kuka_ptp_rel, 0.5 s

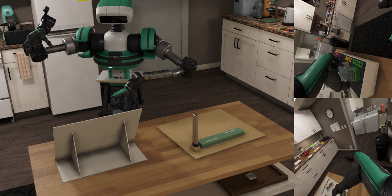R joints 78 55 -37 107 -132 86 -71, 558 -233 541, 68 51 -53, 59 -80 -2, 96, tips 15 -12 123, 21 106 124, 4 106 125, -13 107 122, -28 104 102. L joints 51 57 -65 121 71 -47 -46, 411 92 136, 47 -6 -88, 8 100 -3, 32, tips 16 -12 124, 15 -75 125, 7 -45 63, -10 -43 56, -22 -42 51. Torso joints 372. Base. Camera 2175 525 983, -91 -14 -39, -13 99 -4

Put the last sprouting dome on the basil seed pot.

R: PTP_REL {A1 0.01, A2 0.01, A3 0.01, A4 0.06, A5 0.00, A6 0.04, A7 0.03}
L: PTP_REL {A1 -0.83, A2 -1.74, A3 -1.28, A4 -2.74, A5 -0.96, A6 -0.03, A7 -1.69}
L: GRIP(17.2)
